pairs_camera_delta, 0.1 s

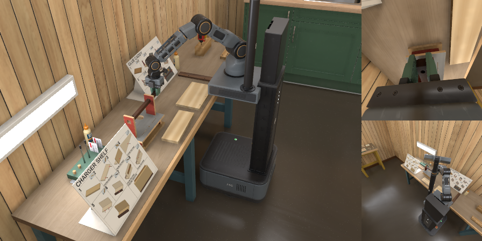R -146 -166 2070, 4 80 60, 91 22 -35, 19. Base. Camera 1305, -5 -79 -61

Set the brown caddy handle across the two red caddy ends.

position x=-1 y=+1 z=-2 rotation rx=-0.5 ry=+0.5 rz=+0.3 grip=-19 | base forward=+0 left=+0 turn_left=+0.0
